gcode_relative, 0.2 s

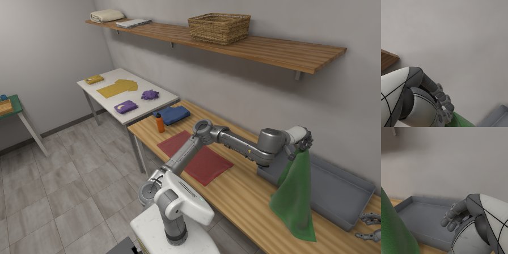R 645 -395 273, 2 67 -74, 99 8 10, 63, tips 12 11 134, 25 90 135, 7 91 135, -11 91 131. L 676 -107 499, 51 -13 -85, -83 20 -52, 0, tips 19 -50 132, 26 -62 136, 6 -61 135, -11 -55 132. Base. Camera -92 -326 1131, 50 64 -58, 74 -66 -9

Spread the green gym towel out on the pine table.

T1 G91 G1 X-4.5 Y7.8 Z3.0 A3.0 B0.4 C-0.3 S63.3
T2 G91 G1 X-2.6 Y11.9 Z24.7 A-0.5 B-2.2 C0.2 S0.0
